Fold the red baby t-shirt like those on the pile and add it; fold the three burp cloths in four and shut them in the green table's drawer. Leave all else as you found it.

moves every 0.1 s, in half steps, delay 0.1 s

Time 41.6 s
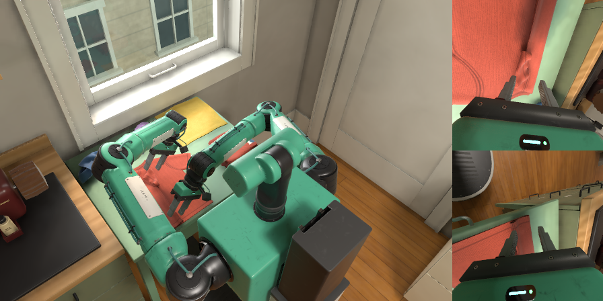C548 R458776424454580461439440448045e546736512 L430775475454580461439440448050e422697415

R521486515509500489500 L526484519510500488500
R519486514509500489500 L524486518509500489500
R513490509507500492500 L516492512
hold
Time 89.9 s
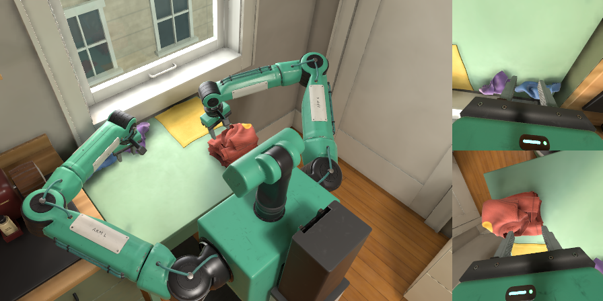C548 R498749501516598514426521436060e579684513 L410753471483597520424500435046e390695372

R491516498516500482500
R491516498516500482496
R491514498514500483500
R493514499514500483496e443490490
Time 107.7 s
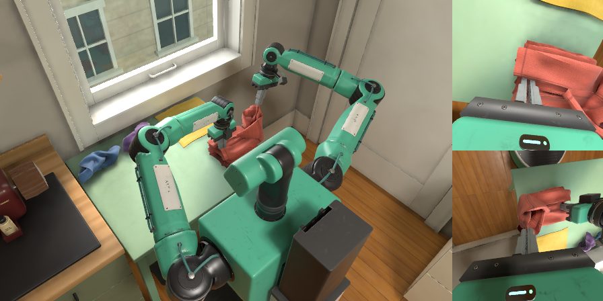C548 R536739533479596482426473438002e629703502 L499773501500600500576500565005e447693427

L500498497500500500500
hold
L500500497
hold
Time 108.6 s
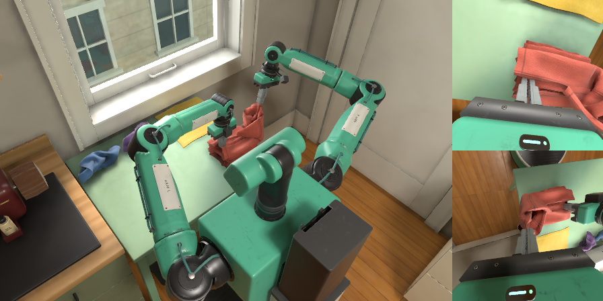C548 R538739535479596482427473438002e630703501 L500770501501600501576499565004e446690426

R516492512 L498450496504502495500
R513494509 L497454495504500495500
R512496508 L492460493503500497500
R510496506 L494466492503500497500
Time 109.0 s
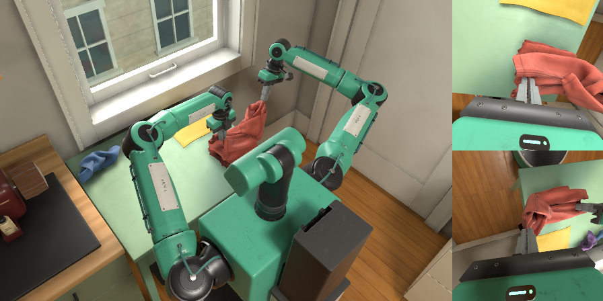C548 R542737538479596482427472438002e632704501 L500758501505600504576493565004e443684424

R509496505 L494474492
R506498502 L491480492501502498500
R501498496500504500500 L488486492500504500500
R498500487500506500500 L479490490500506500500
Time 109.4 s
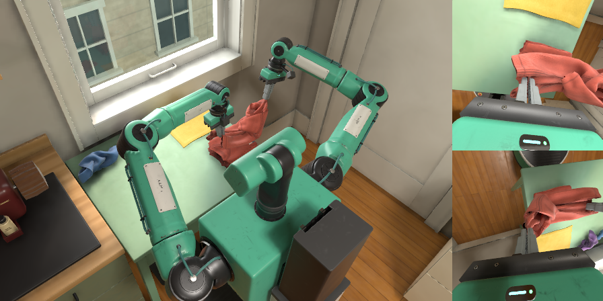C548 R544737540479596482427472438002e632704500 L498753500506600506576491565004e441681421

R493502478503508500500 L466492487500510500500
R486504467503512500500 L455492485500514500500
R481506455501516498500 L446494483500520500500
R478508446501518498500 L441494483500522500500
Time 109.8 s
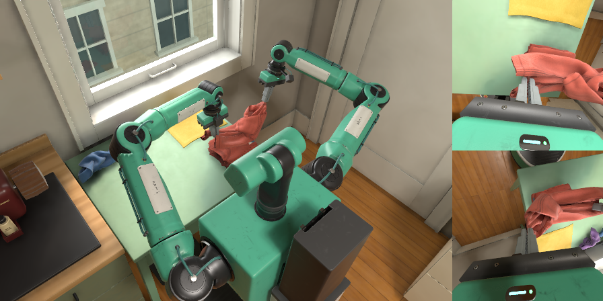C548 R543738536478596485423473442002e634705499 L491751498507600505581492559004e435681418

R471510438503520497500 L432494484500524500500
R467512432503520497500 L428494483500528500500
R462512428503522497500e495490503 L425494483500530500500
R460512424503524497500e489486506 L425496486500530500500
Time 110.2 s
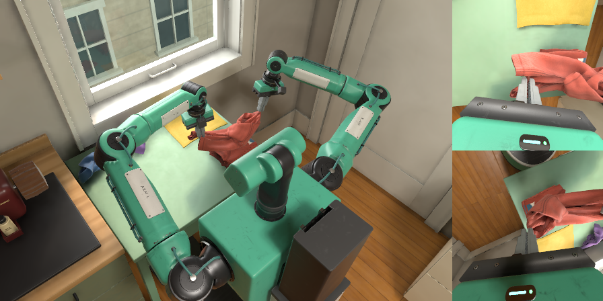C548 R537741523478597489415476454002e635706499 L477750495508600504590492543004e425683413

R459512422503522497500e482484511 L430496487500530500500
R459514425501522498500 L433496489500530500500
R459512428501522498500 L438496492500528500500
R458512429501520498500 L443498493500528500500
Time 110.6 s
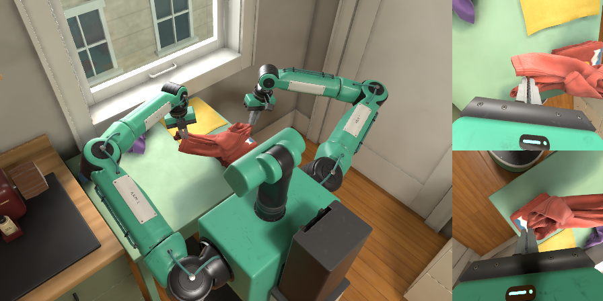C548 R528744507479598495408478469002e631703501 L461749493508600502597491521004e417685407

R458512432503518497500 L447498494500526500500
R457512434503518497500 L450500497500526500500
R452512433501518496500e434460528 L452502498502528501500
R449512430501520496500 L450504497502528501500
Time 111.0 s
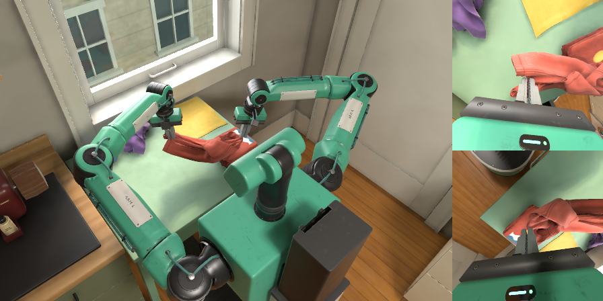C548 R518747493481598500403481482002e621697506 L450750492509600500600491501004e413688404

R445510426501520496500 L449506498500530500500
R442512426501518496500 L450506499501530498500
R441514428501518496500e382456517 L453508499500530500500
R438514428501518496500e376458509 L456510499500532500500
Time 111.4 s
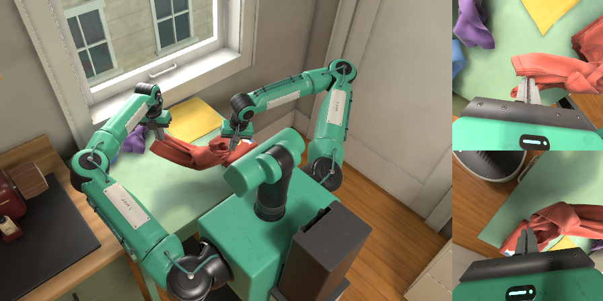C548 R506750478484599504401484496002e600688511 L439751492509600498597491479004e410692402

R437512430498518496500e375466501 L462510499502532501500
R434514430498518496500 L462510499502530501500
R436514434500518497500 L464512498500528500500
R439514439500516497500 L467514498500528500500
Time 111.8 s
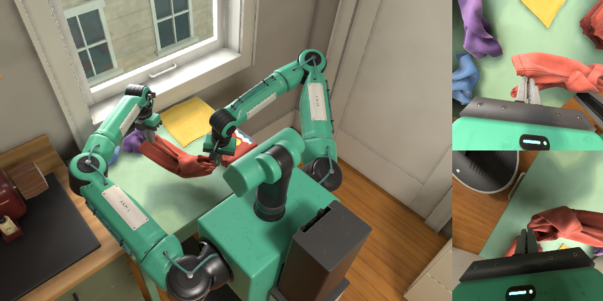C548 R492754462489599505401488510002e572679512 L430754492507600496590492457004e409695402

R440514443498514496500 L473514498502526501500
R445516447498512496500e405494476 L476514498502524501500
R448518453498512499500 L480516496500522500500
R453518460500512500500 L483518496500520500500
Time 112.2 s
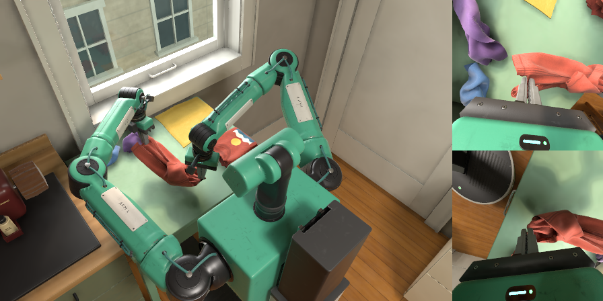C548 R479757450493600506403492521002e549677507 L423757492506600495580492440004e408698402

R462518467500510500500 L487518497500516500500
R468518473500506500500 L489516498500512500500
R474522478500506500500 L491518498500510500500
R479524482500506500500 L494522498500510500500
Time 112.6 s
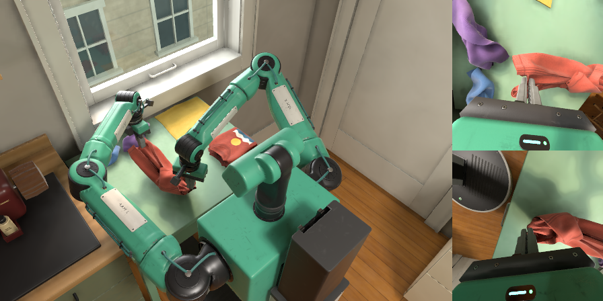C548 R470762443494600506404493528002e535678502 L420762492506600494572491431004e407700402

R482528484500504500500 L496526499500508500500
R485530487500504500500 L496528499502508501500
R488530487500504500500 L496530499502506501500
R489530488e477514490 L497532497500506500500
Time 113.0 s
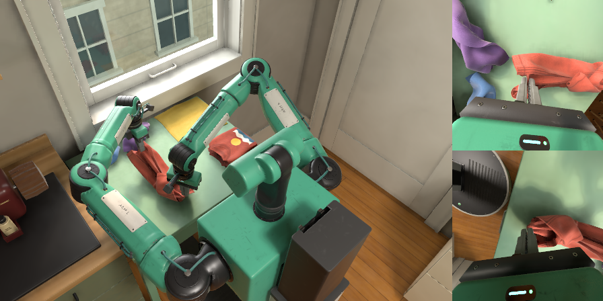C548 R466768439495600507405493532002e528681500 L418767492506600493567491426004e407704402

R491528492500502503500 L498530499e505516507
R495526493 L498528499e505510507
R500524494 L500524500e503516503
R501524496 L501524498502502501500e502518504
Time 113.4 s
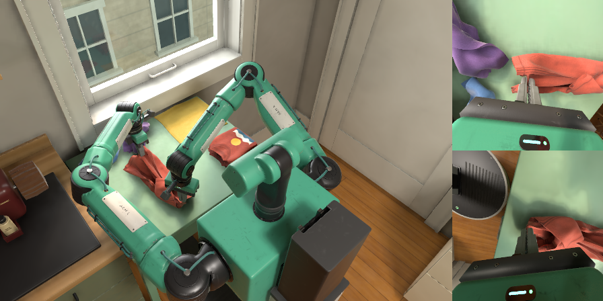C548 R463775437494600507406492533002e523684498 L417774492506600493565491424004e407706403

R501522498 L500522500
R501520498 L500522500502500501500
R503520497 L500522500
R503520497 L500520500503500503500
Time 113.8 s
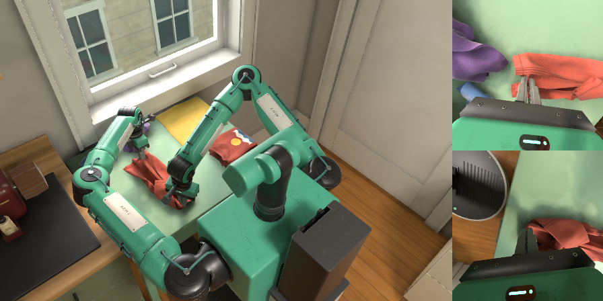C548 R463780437494600507406492533002e521687498 L417780492505600494565492424004e407709403

R503518497 L500520500
R503516497 L500518497503500503500
R503516497 L498518499504500501500
R503514497 L500516500506500502500
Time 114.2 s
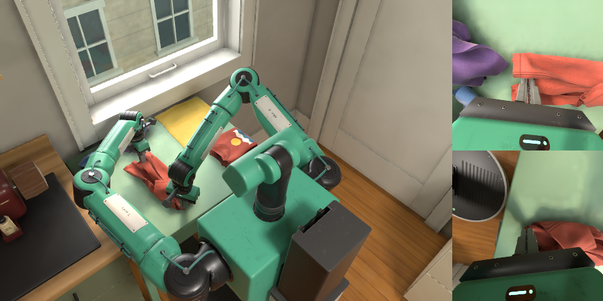C548 R464784437494600507406492533002e520690498 L417785492503600496565494424004e406712403

R503508497 L500508500
hold
hold
hold
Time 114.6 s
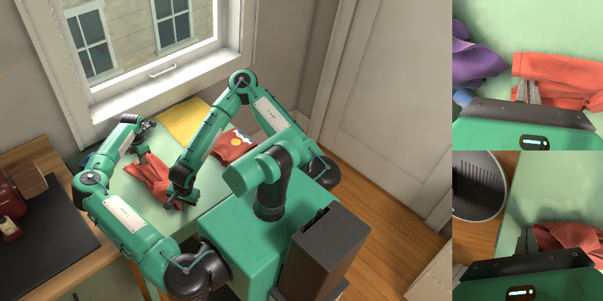C548 R464786436494600507406492533002e519691498 L416787492503600498565497424004e406712402

hold
L501502498
R501498498500500500508 L501504498499500502510
L500504500499500502506
R500498500500500500513 L499502504500500500508
L496500505
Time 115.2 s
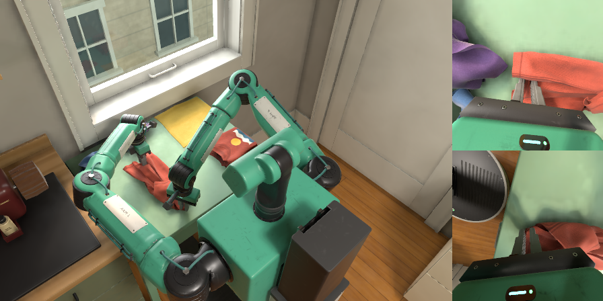C548 R464786436494600507406492533010e519691498 L416788492502600497565497424011e406713403

R501500498500500500510 L495498506500500500513
L495498506
R503498500 L498496506
R503490500498500499500 L497490503
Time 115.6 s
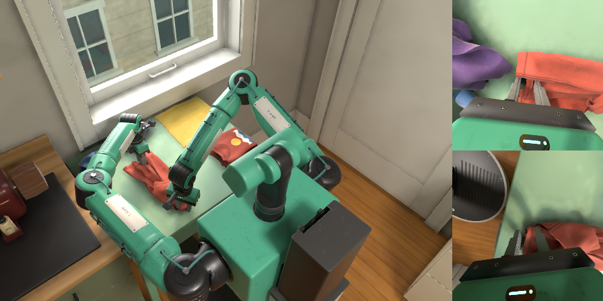C548 R464787436494600506406492533030e519691498 L415788494502600497565496424028e407714404

R504482498497498497500 L499480502
R508472497497494497500 L498470499502504501500
R511462499495492496500 L501460496502506501500
R513454500495490493500 L499450492503508503500
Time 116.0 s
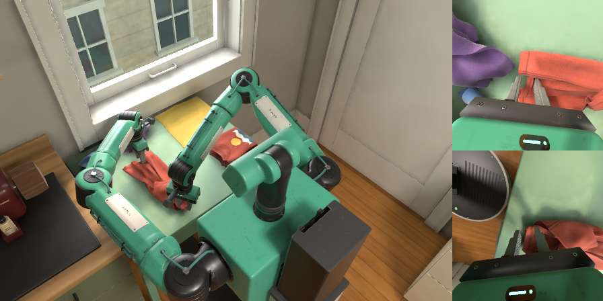C548 R465783436495600505405494531030e521690499 L414785495502600498564497423028e407712404

R513454500495488493500e522482508 L498446490503512503500
R513456500495488496500e522480505 L496446489503516503500
R513462503497488497500 L496452486503518500503
R514466512498486499500 L496458480503520500500
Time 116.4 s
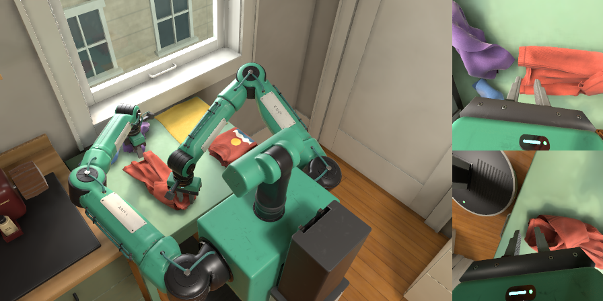C548 R467774437499600501403499524030e526685500 L414774493500600500557500418028e405706401

R514472517498484499500 L495466475502520501500
R516472524499480502500 L497468466502524501500
R518474531499478502503 L497470458501528498500
R518474537499474502500 L495470448501534498500
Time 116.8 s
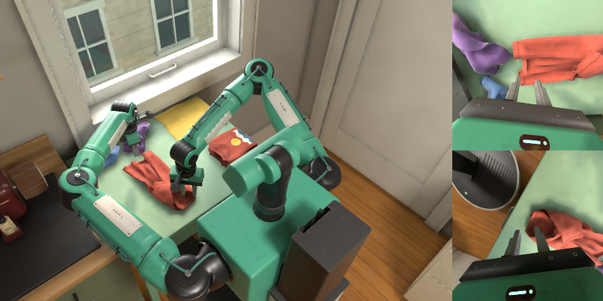C548 R470767441499600500401499511030e533683503 L413766488500600501543501410031e401702395

R516476540499474502500 L496474446501534498500
R514480536499480502500 L498478453501528498500
R512486529499484502500 L499484462501522498503
R509490523500486503500 L501488469500520497500e490490478
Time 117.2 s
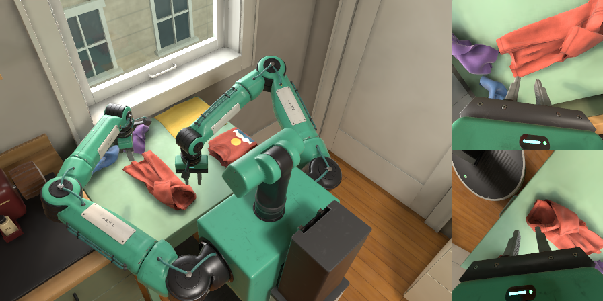C548 R473762449498600498400498493033e543684508 L411761477501600503521502402031e395699384

R507490522502486501500 L501490469500520497500e490492478
R507490522500486500500 L501490469500518500500e488502477
R506490521500486500500 L502490467500518500500e488504477
R507492522499486502500 L502490470501520498500e490500475
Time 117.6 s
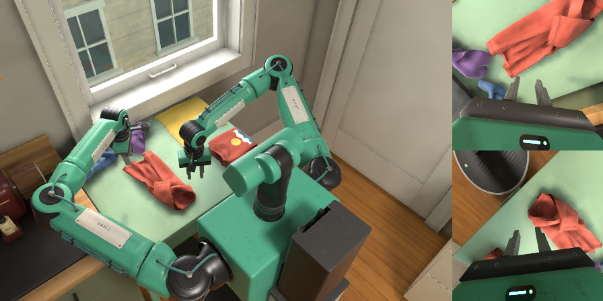C548 R475760454497600498402497482033e549685510 L411759471502600503506503400034e392698378

R507492522499486502503 L503490469501522498500
R506492526500482503500e523504507 L506492463501526498500
R504492530500478503500 L509494455503532500500
R502496528500478503500 L511496454503534500500
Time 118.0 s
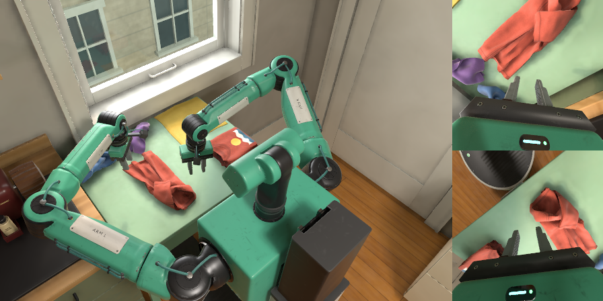C548 R476759460496600497404496471036e554686512 L412757464504600503489504401034e389697371

R501498527499480502500 L511498457503534500500
R499500526499480502500 L513500461500534500500
R499500526500482503500 L516502461500534500500
R499500526500482503500 L516502461503536500500
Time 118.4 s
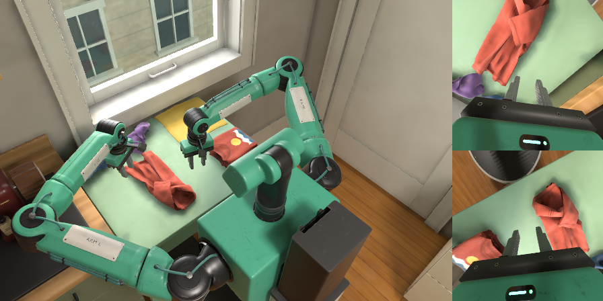C548 R476758466495600495410494456036e559688513 L414757455505600504464506407034e386698362

R496500526500482503500 L517500459503536500500
R493500523502482501500 L517502462503534500500
R493502523502482501500 L519506463503534500500
R491504519500484503500 L522508466503534500500
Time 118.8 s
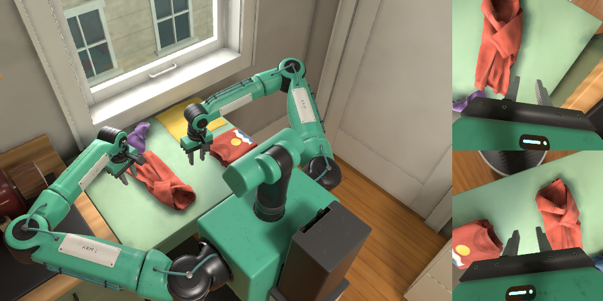C548 R475759472494600495417493444036e561691514 L418758446506600505440507420034e384700355

R491504519500486503500 L523508467503532500500e496504478
R495500512500490503500 L515504479502520501500
hold
R501498498500500500500 L501498498500502500500
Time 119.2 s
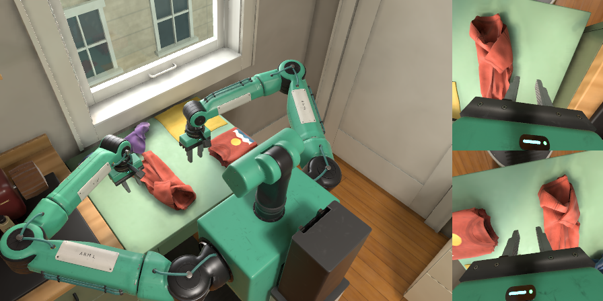C548 R473760476493600494424491436036e562693515 L421759440506600506424509435034e383701350

R501500498
hold
L504498501500498500500
R507498501 L511498515495492503500
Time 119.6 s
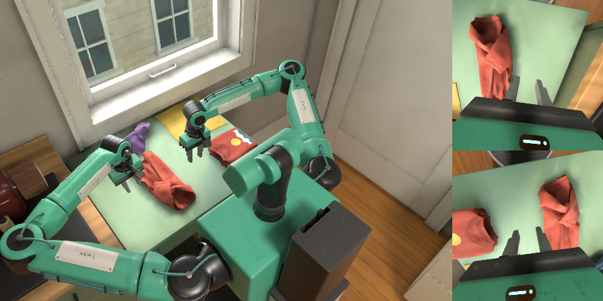C548 R473760476493600494424491436036e562693515 L421759440507600506424509436034e383701350

R513496503 L521498528489484506503
R517496504e513494500 L525500535487482510500
R517496504 L524500534488482511500
R516496503 L521498531489482509500
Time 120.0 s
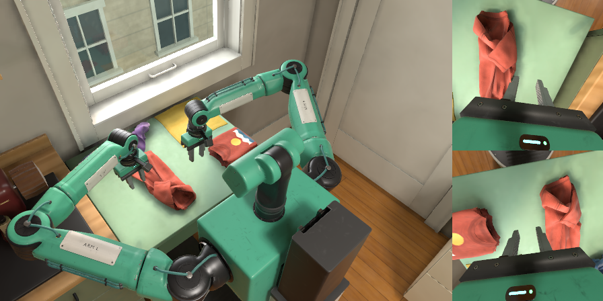C548 R475759477493600494424491436036e564692515 L425760445502600500430501429037e386699360

R516496503 L522500530488482508500
R516496503 L522502527488484508500
R516496503 L522502527489484506500
R516496503 L519500524491484508500
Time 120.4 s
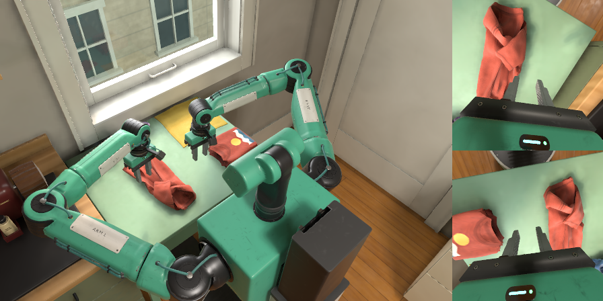C548 R478759478493600494424491436036e567692516 L429760452497599490440490420037e390696374

R516496503 L519500521491484508503
R516498503 L519502521489484506500
R516498503 L519504521489484506500
R522496505 L522506527485480508500
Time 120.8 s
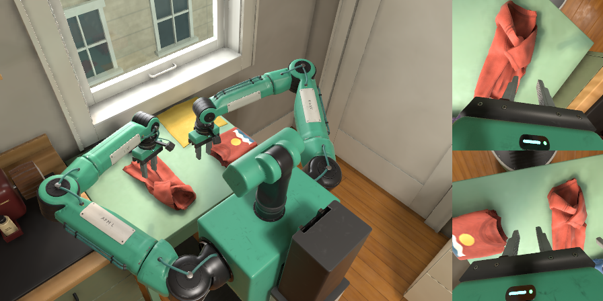C548 R482759479493600494424491436036e571692516 L433761457493598482451481415040e396695384

R528494508 L526506528484474510500
R530494508 L526510528484472510500
R530494508 L523512522482474508503
R529494506 L517512517483474507500
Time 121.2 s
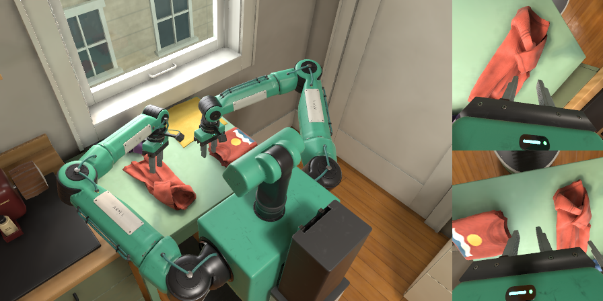C548 R487758481493600494424491436036e577693516 L438763464492595469469468411040e404696397

R526494507 L515512513486476507500e534510540
R517496502 L510514506488478505500e532498533
L506518502489478504500e527496526
L501524496489476501500e517506517
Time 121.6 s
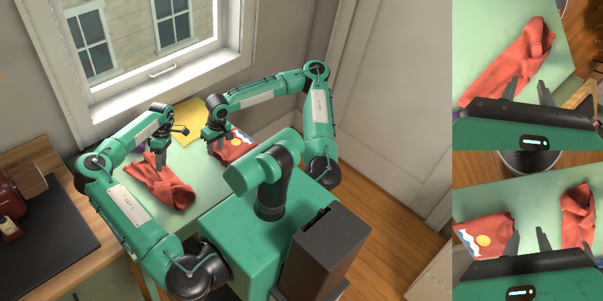C548 R492757482493600494424491436036e583694516 L442766467494590456487456411043e411697406

Re496494499 L499532486489478501500e505520510
L501538480492482501500
L501538477494486500500
L501534477497492500500
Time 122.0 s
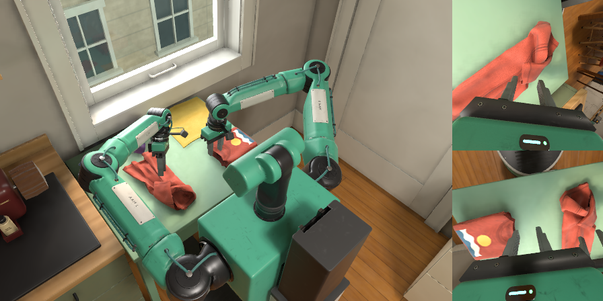C548 R492757482493600494424491436036e583693516 L442773465501586449502449414043e413700408

L501528480
L502524483
L500520484
L499510489500500500500
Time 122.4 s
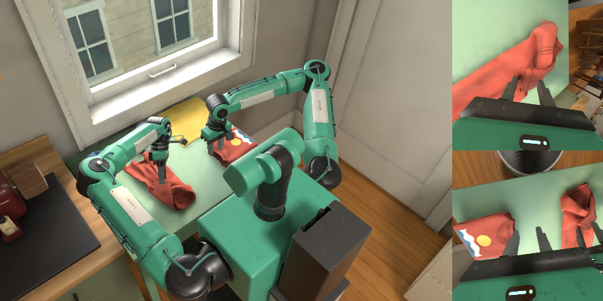C548 R492757482493600494424491436036e583693516 L442780461503585447505447415043e411703406

hold
hold
hold
hold
